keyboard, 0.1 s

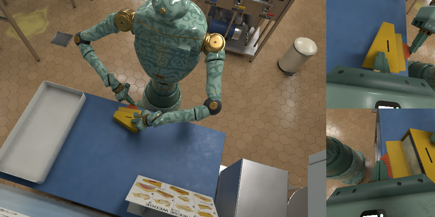R -107 1273 654, 62 71 -33, -15 -31 -94, 1. L -89 1223 507, -64 73 23, 35 1 93, 0. Base. Camera 1292, 6 90 44, 100 -7 0

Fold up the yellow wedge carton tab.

R> s1 i4 x1
